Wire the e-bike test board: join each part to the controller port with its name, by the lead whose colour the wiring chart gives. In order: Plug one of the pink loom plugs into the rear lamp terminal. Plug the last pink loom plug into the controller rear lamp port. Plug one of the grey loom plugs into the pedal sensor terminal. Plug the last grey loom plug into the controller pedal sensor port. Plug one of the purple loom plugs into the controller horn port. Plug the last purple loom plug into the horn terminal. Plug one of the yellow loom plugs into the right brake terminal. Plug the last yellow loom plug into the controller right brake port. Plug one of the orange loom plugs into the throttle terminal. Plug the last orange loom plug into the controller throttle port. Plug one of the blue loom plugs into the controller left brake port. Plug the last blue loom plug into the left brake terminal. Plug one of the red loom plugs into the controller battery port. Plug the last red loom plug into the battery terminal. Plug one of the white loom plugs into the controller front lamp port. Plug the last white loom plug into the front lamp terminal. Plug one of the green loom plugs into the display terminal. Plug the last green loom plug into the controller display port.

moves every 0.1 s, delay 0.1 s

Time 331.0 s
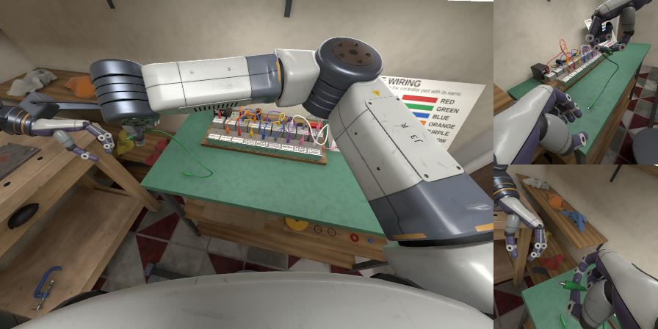C552 R432566330475597506450482585001t518535605i519556607m506545562r490543556l478542551e539527320 L394590331546583469428515432024t515472624i521434625m504434625r488433622l473431609e361556251

R496426505513475493500e510444479
R499428503514478494500e508453478
R505435501514482494500e509469485
R513444500515484494500
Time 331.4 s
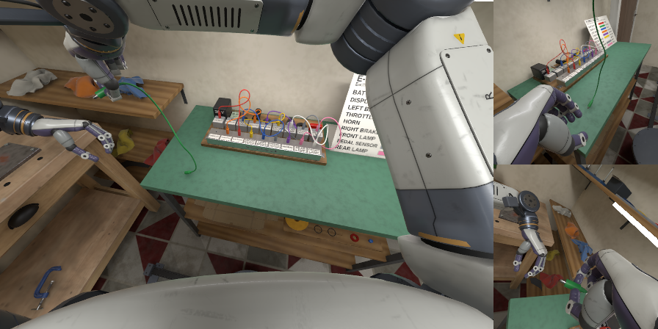C552 R431538332480597517426474562001t518535605i519556607m506545562r490543556l478542551e543508312 L394590331546583469428515432024t515472624i521434625m504434625r488433622l473431609e361556251

R521459499516485493500t502514492i502486492
R528472499518485493500t501510495i501490495r500501499
R532487498520484492500t501506497i500494497m500500499
R534497498522483491500
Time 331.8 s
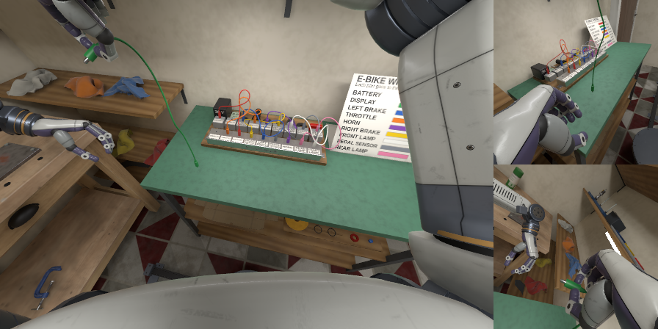C552 R441526332484592536413470539001t518535605i519557607m506545562r490544555l478542550e552504311 L394590331546583470428515432024t515472624i521434625m504434625r488433622l473431609e361556251

R534504498523482490500m501500500
R534506499523482490500m500500501e540503499
R533508499522482490500e540504498
R533510500521484491500i502492496r500499501
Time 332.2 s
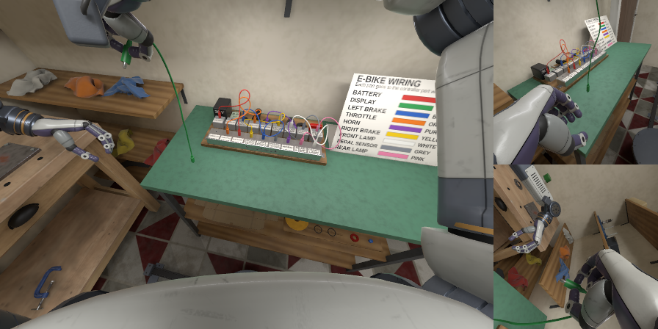C552 R454527332484579559404475507001t519535605i519557607m506545562r490544555l478542550e567505311 L394590331546583469428515432024t515472624i521434625m504434625r488433622l473431609e361556251

R534517506519485492500i501493496
R535526516516487493500
R535538536512491494500i501492496
R532547553510495495500t500506497i501493496e533537507
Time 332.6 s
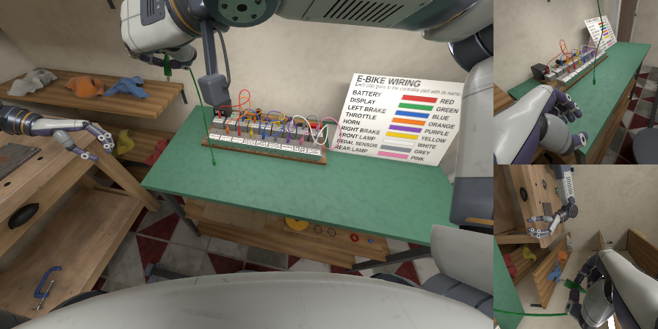C552 R467536339479566572402485486002t519535605i519557607m506545562r490543556l478542550e583514313 L394590331546583470428515432024t515472624i521434625m504434625r488433622l473431609e361556251

R524554561508500496500e520538509
R515557560507505496500e506537512
R508560556507510496500t500507497e493539516
R505560554507514496500t501509495i502490494e485539517
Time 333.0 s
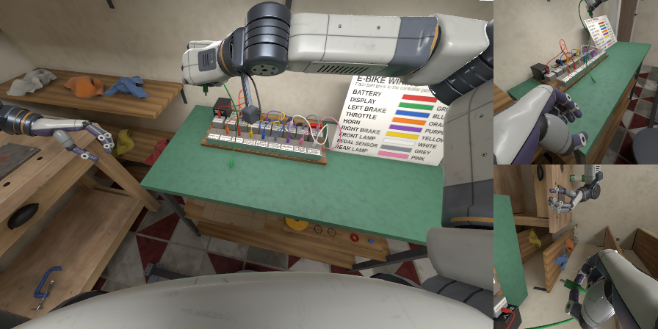C552 R475557362486559579401491489002t518535605i519557607m506545562r490543556l478542550e587528317 L394590331546583469428515432024t515472624i521434625m504434625r488433622l473431609e361556251

R503560551506517496500t501511494i502489493
R503560550505519496500t501513493i503487492
R502559548504519496500t501515492i503486491
R502559546504519497500t502516491i504484490
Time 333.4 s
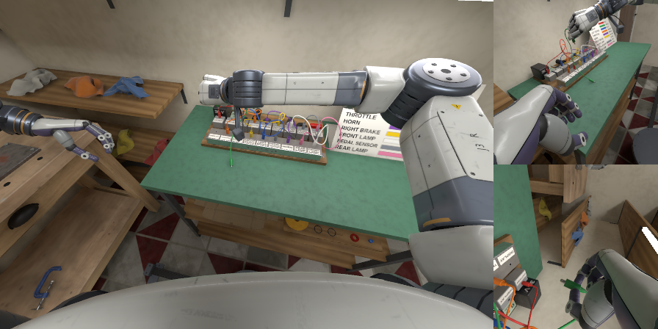C552 R477581382508554584401497511001t518535605i519557607m506545562r490543556l478542550e577544323 L394590331546583469428515433024t515472624i521434625m504434625r488433622l473431609e361556251

R502556544503517497500e467538508 Le500499500
R503553541503515498500t502518490i504482489e467532505
R503545535502511498500e473527502
R503537527501507499500e481523500
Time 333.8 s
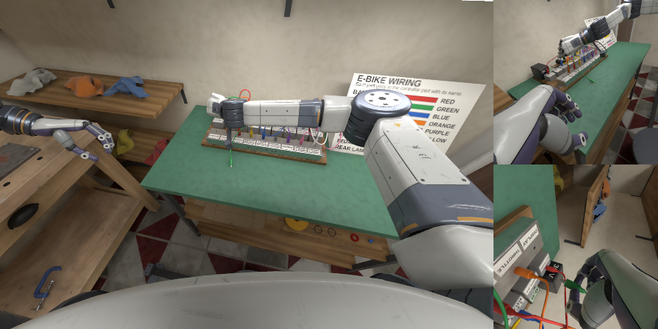C552 R479601398527550582405501531001t519535605i519556607m506545562r490543556l478542550e566558325 L394590331546583470428515433024t515472624i521434625m504434625r488433622l473431609e361555251

R502524517501504500500
R501513510
R500505504t501518490i503483489
Rt501514493i503487492m500500499r499501499
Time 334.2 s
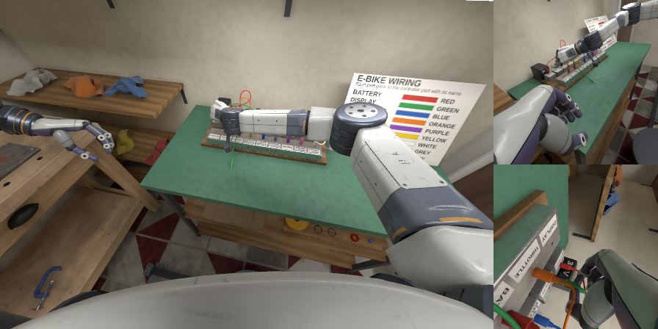C552 R479608403530550582406500534001t518535606i519556608m506545562r490543556l478542550e562562325 L394590331546583469428515433024t515472624i521434625m504434625r488433622l473431609e361555251

Rt500509496i501491495
hold
hold
Rm500500501
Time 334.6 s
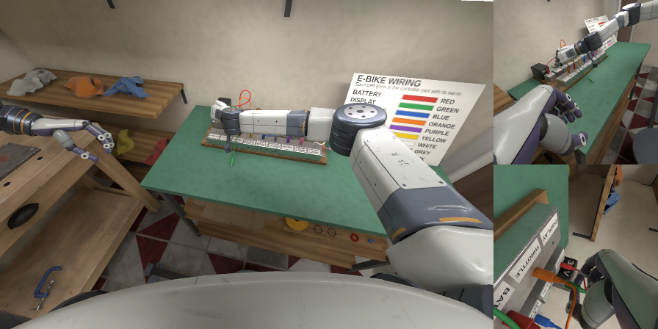C552 R480608403530550582406500534001t518535606i518556608m506545562r490544555l478542550e562563325 L394590331546583470428515433024t515472624i521434625m504434625r488433622l473431609e361555251

hold
hold
hold
hold
